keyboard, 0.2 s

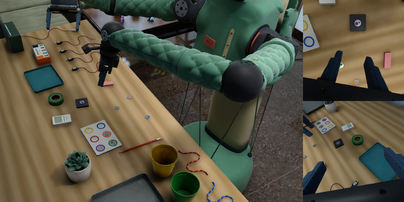R -338 759 1311, 1 55 -83, -100 -1 -1, 110. L -155 845 1078, -25 97 -1, -3 0 100, 42. Camera 977, 3 66 75, 100 -5 0

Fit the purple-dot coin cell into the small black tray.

esc
